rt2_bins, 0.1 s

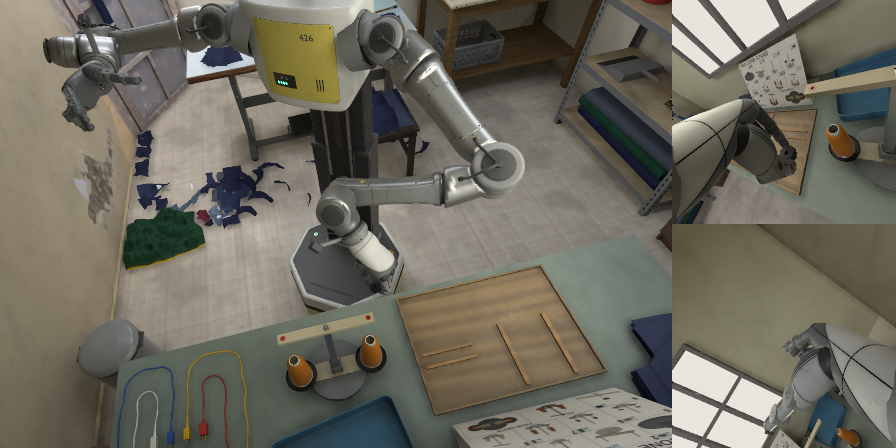R 533 -181 700, 23 97 8, 97 -22 -5, 104, tips 9 -10 133, 25 112 135, 7 113 135, -11 113 131. L 519 336 249, 1 1 -100, -27 -96 -1, 12, tips 15 -31 134, 17 -69 135, 7 -49 68, -12 -46 60. Base. Camera 965 495 1104, -54 -29 -79, -37 92 -9

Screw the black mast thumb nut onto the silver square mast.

0 128 128 128 128 128 128 0 128 128 128 128 128 128 128 128 128 128 128 128 138 116 138 128 129 132 255 128 128 128 128 128 128 128 128 128 128 128 128 128 128 128
